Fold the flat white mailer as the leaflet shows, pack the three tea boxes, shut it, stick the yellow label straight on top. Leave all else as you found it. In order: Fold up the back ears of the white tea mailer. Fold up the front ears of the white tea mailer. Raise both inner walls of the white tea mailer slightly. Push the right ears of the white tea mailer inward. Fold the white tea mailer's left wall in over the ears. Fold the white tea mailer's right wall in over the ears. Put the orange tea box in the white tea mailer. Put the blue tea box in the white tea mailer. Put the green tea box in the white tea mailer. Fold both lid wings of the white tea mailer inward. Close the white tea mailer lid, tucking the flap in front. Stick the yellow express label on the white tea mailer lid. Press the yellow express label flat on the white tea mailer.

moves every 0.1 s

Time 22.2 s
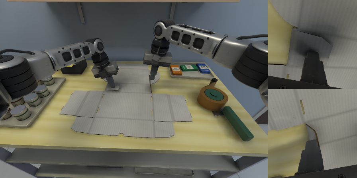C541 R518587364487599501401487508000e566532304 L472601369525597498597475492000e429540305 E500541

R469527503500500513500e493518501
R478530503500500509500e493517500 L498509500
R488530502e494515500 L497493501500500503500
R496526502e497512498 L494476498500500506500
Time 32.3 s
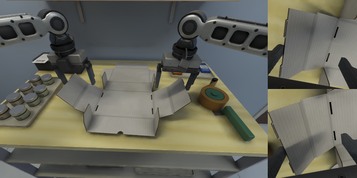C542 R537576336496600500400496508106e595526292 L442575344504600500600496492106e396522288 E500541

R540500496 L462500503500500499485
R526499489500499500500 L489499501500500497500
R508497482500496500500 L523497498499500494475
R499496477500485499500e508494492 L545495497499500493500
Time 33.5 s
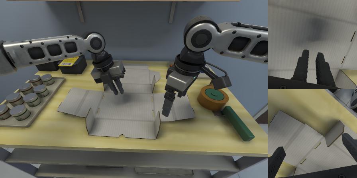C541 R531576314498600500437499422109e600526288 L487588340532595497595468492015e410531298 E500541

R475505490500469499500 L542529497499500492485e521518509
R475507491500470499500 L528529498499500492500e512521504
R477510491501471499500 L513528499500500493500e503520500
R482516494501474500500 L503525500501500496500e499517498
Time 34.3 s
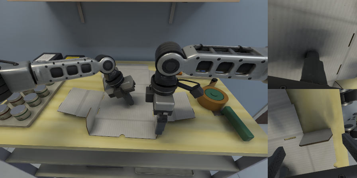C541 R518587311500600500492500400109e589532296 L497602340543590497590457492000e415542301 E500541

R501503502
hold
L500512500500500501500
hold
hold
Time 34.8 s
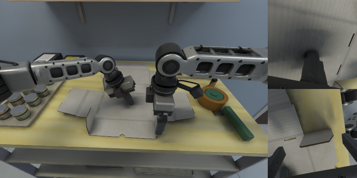C541 R518588311500600500492500400109e589532296 L497602340543590497590457492000e415542301 E500541

hold
R500501502
R500501503
hold
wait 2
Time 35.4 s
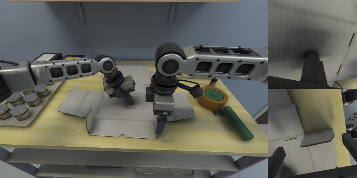C541 R518588311500600500492500400109e589532296 L497602340543590497590457492000e415542301 E500541

R503501503500499500500
R505500507
R505500513
R503498517
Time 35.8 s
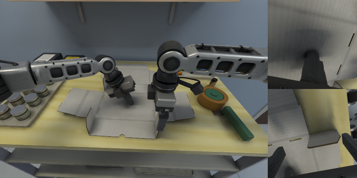C541 R520587315500600500493500400109e590532296 L497602340543590497590457492000e415542301 E500541

R502491522501500500500
R501484528504500500500
R502485536506500500500e493488503
R503491541507500499500
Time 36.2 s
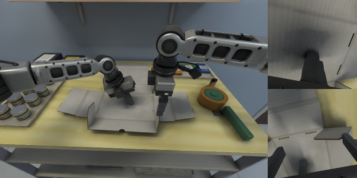C541 R521581326500600504493504400110e588529297 L497602340543590497590457492000e415542301 E500541

R504498544508500499500
R504504545510500499500
R503509540511500499500
R502512533511500499500
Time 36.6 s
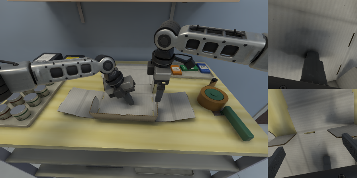C541 R522581342501599516493516402109e585529299 L497602340543590497590457492000e415542301 E500541

R502513524508500500500
R502509518
R502496521499500500500
R502485529494500500500
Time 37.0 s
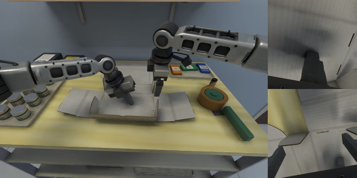C541 R523581351501598517493517402109e582530300 L497602340543590497590457492000e415542301 E500541

R502491536492500500500
R502505539492500501500
R501520527491500501500
R500529509491500500500
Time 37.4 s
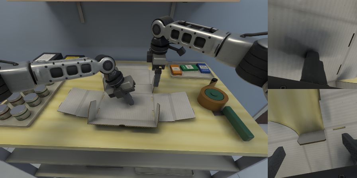C541 R523585364500600503493503400109e568531304 L497602340543590497590457492000e415542301 E500541

R500521491494500500500e499507501
R499505479e518498496
R499491477497501500500
R499485478493500500500
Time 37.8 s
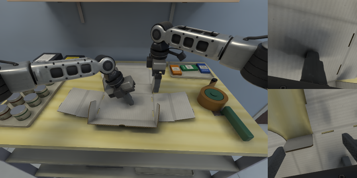C541 R523585356500600498493498400110e571532303 L497602340543590497590457492000e415542301 E500541

R498483474489500501500
R498485466487500501500
R498491461486500501500
R497497460485500501500
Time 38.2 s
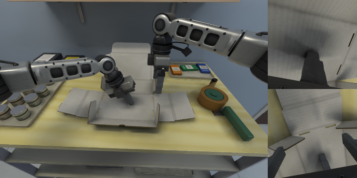C541 R522578342498598482493482402109e575530302 L497602340543590497590457492000e415542301 E500541

R498505462486500501500e509505497 Le502505500
R498512465490499500500
R499512477494499500500
R500508491496500500500
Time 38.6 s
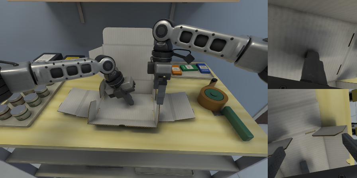C541 R521580330498596473494473404109e579532301 L497602340543590497590457492000e415542301 E500541

hold
hold
R500511495504500500500
R500517492511500499500
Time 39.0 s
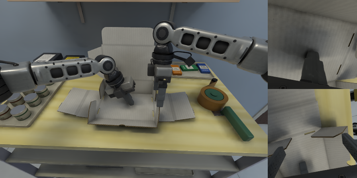C541 R521582328498598479493479403109e581532300 L497602340543590497590457492000e415542301 E500541

R501514506514500499500
R502507524514500499500
R502508527511500499500
R502513519506500499481 L500509500
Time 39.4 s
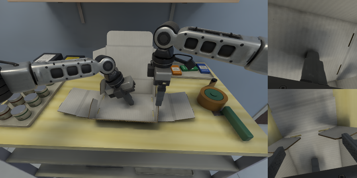C541 R521582336500600500493500400106e584531300 L497602340543590498590457492000e415542301 E500541

R502518511502500500500 L495494500
R501519505499500500471 L490476501499500502500
R501523502 L483458502500500504500
R501520502497500500467e497508502 L477453502500500507500e490468497
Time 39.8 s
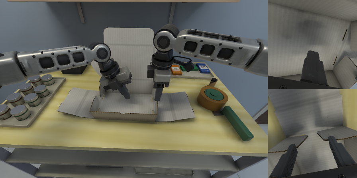C541 R521585337500600502493502400046e584532299 L492589340539592498592461492000e412537300 E500541

R501521502e498506501 L463469504500500508500
L450488504500500508500
L443499503500500508500
L443504504500500508500
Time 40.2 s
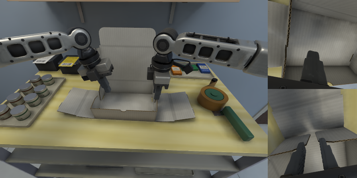C541 R521586336500600501493501400027e584532299 L470583341528596498596472492000e403529295 E500541

L443505504500500508500
L442506504500500509500e478495482
L442506504500500509500
L443505504500500508500
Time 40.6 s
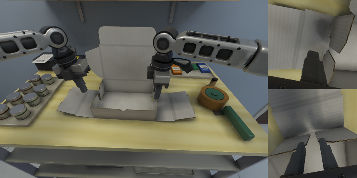C541 R521585336500600501493501400027e584532299 L444585343516599499598484492000e393528287 E500541

L443505504501500508500
L444508503500499508500
L450518503500499508500e489501488
L460529503500500509500
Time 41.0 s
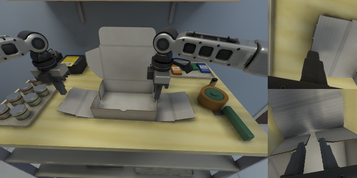C541 R521586336500600501493501400027e584532299 L421591344504600500600496493000e386529281 E500541

L478533502501500509500
L493531501501500508500
L500519501
L501507502
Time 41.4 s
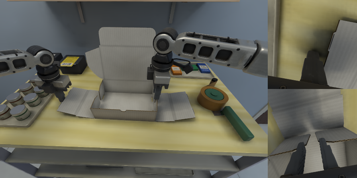C541 R521586336500600501493501400027e584532299 L418601344495600501600505493000e387532281 E500541

hold
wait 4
L501502502
hold
hold
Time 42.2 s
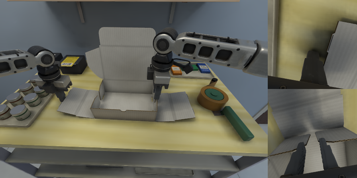C541 R521586336500600501493501400027e584532299 L418601344495600501600505493000e387532282 E500541

hold
L504501501
L509497501
L514481501
L518465500
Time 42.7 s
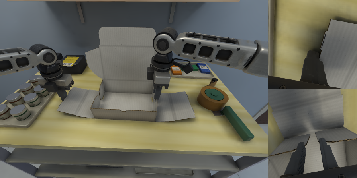C541 R521586336500600501493501400027e584532299 L421598344495600501600505493000e388531283 E500541

L524462500
L529467499499500500510
L533473499e513485511
L536478499500501500512
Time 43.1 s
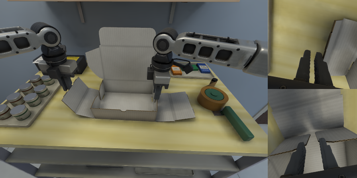C541 R521586337500600501493501400027e584532299 L432582343495600501600505493010e392525286 E500541

L537481499
L537483499500500500513
L536485499
L536488499499500499512
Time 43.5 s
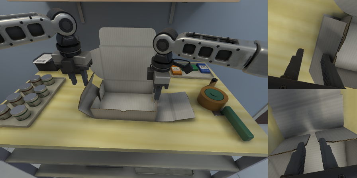C541 R521586337500600501493501400027e584532299 L448574342494600501600506493034e399521292 E500541

L533495499e520493512
L530503499501500500511
L526512501508500502500
L522520504515501503509
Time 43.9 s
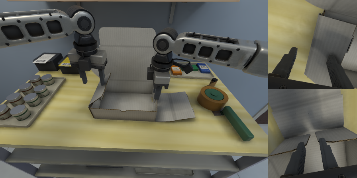C541 R521586337500600501493501400027e583532299 L461574341493600506600507493057e407519296 E500541

L513527506518502504500
L507531507518502504504
L500533508518502504500
L496532508518503504490
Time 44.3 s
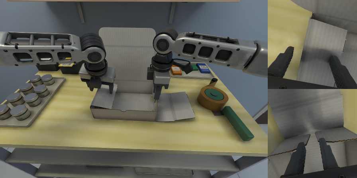C541 R521586337500600501493501400027e583532299 L465586344488594533599515493070e406523297 E500541

L493531508518503504500
L493528507517503503476e494512498
L492517505510502502500
R501511502 L490511502502501502490
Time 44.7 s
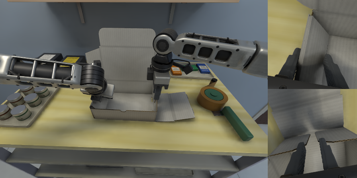C541 R521587337500600501493501400027e583532300 L463595346488583555598519492044e404528296 E500541

L488509502499499502487
L489509502498499502490
L490509502498499502490
L492508502499498503490
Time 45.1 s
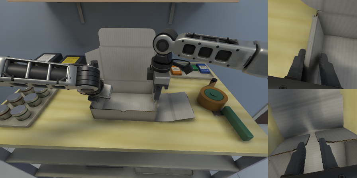C541 R521587337500600501493501400027e583532299 L461595346490583555598518491027e402528294 E500541

L493508501499498503490
L494508501499498503490
L495508501499498503490
hold
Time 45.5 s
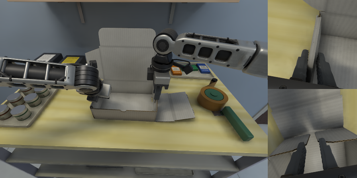C541 R521587336500600500493500400026e583532299 L460595346490583555598517492017e401528294 E500541

hold
hold
hold
L496511501500499512500
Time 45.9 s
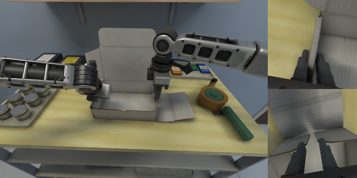C541 R521587336500600500493500400026e583532299 L460595346490583555598517492015e401528294 E500541

L496513501500499517504
L496515501500498516504
L494518501500498514510
L494520501502498512500
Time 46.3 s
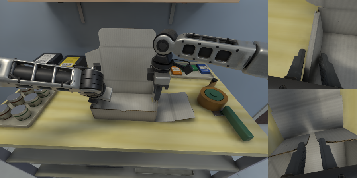C541 R521587336500600500493500400026e583532299 L460598346482581555596528491028e405529296 E500541

L495509503505499507500
L496510502506500504497
R500508503500499500500 L497512501506501503500
R502496502500496499500 L497513500504500500490
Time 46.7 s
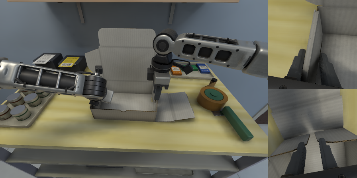C541 R522587336500600500494500400026e583532299 L459598347479577560595532492028e406530297 E500541

R506484502501491498500 L498515500503500498507e498505499
R518482501503481496500 L498517500503500500500
R532488500504472495494 L499519500
R539500499503468494500
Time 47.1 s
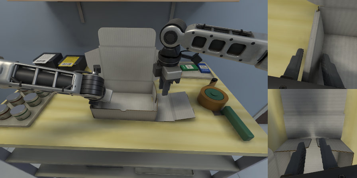C541 R530580336505600505520503402022e589529297 L460598347483578560596527492035e405529296 E500541

R541508499503468493494
R542512499504468493500e532500478 L498518499
R543512499504468494494
R542513499503468494500
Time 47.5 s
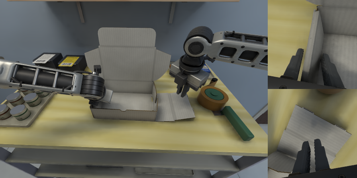C541 R548584335510598514564505423010e603529287 L460598347483578560596528491035e405529296 E500541

R540516499503467493497
R532524499504467493500
R521532500504468493497
R510532501503468493500
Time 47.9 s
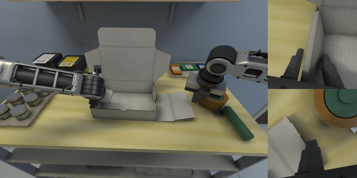C541 R562593334510596525593500463000e613533276 L460598347483578560596528491035e405529296 E500541

R503526501503470494500
R500515501502481497500
hold
hold
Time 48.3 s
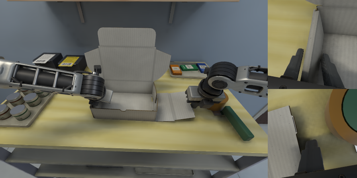C541 R563600334507595531600496492000e615536273 L460598347482578560596528491035e405529296 E500541

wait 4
R500502502
hold
hold
R499501501
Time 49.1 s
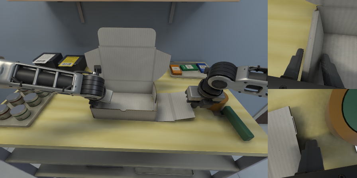C541 R563600334507595530600496491000e615536273 L460598347482578560596528491035e405529296 E500541

L498516500503499501500
L501506500499497498500
R500501501 L504497500495496496500
L506495501498497496500
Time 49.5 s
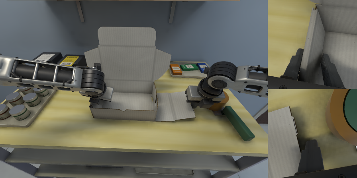C542 R563600333507595530600496491000e615536272 L461597345484583553597523492035e405528295 E500541

L505496502501499496509
L501499501
L496498501501499499490
L493498501501499500490
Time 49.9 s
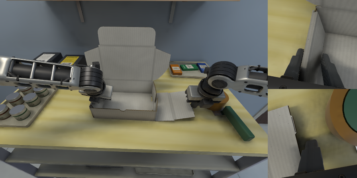C541 R563600333507595530600496491000e615536272 L461596346487583554598520493034e404528295 E500541

L493499501501500500496
hold
L498500500500500501500
hold
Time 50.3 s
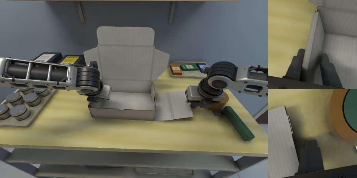C541 R563600333507595530599496491000e615536273 L459596346487583554598520493031e402528294 E500541

L500501500500500501490
L500501500500500501490
L500501500500500501490
L500501500500500501490
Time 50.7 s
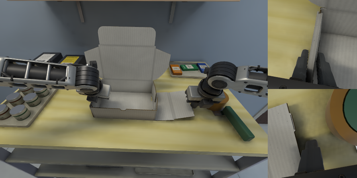C541 R563600334507595530599496491000e615536273 L460595346488583554598519492017e402528294 E500541

L500502499500499502491
hold
L499505500
hold
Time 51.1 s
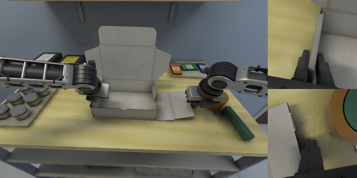C541 R563600334507595530599496491000e615536273 L460595346491584554599515492014e400528293 E500541

L498505500500500506494
hold
L498505500500499507500
L497506500500499511504
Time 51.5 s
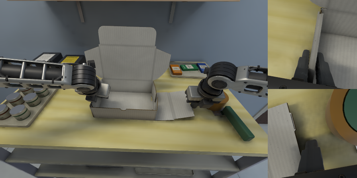C541 R563600334507595530599496491000e615536273 L460595346492584554599515492014e400528292 E500541

L496508501501499518500
L494511501501498521500
L493512500501498518504e525499515
L493515500502498516510e521500513
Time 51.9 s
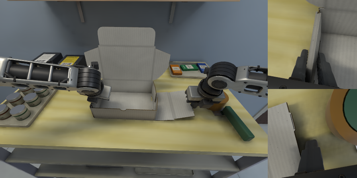C541 R563601334507595530599496491000e615536273 L459597346484582555597525491027e403528294 E500541

L493514500504499514500
L496510501506500509500
L496512500506500505500
L496514499505500502500
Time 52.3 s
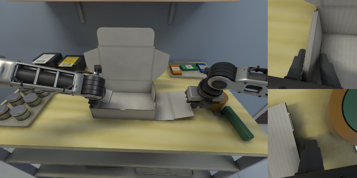C541 R563601334507595530600496491000e615536273 L458597347480577560594532492028e405528296 E500541

L497515499503499499500
L497516498502499497506
L498518498
L498519498
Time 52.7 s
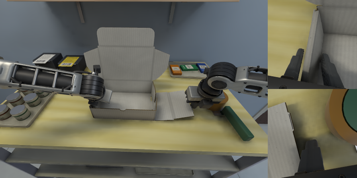C541 R563601334507595530600496491000e615536273 L459598347482578560595529492034e404529296 E500541

hold
hold
hold
hold
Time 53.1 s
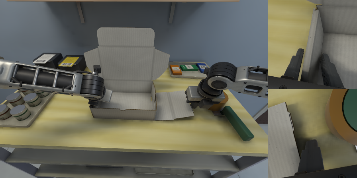C541 R563601334507595530600496491000e615536273 L459598347482578559596528492034e404529296 E500541

hold
L497508499504499498496
L497500499504499495475
L497499500504499496500
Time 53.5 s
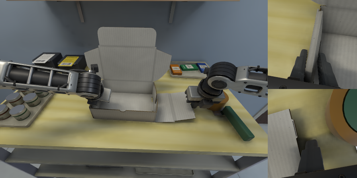C541 R563601334507595530600496491000e615536273 L460597345488580558598521492020e402528294 E500541

L496500503505500500500
L495503503
L493506503504498507500
L492509503504498512500
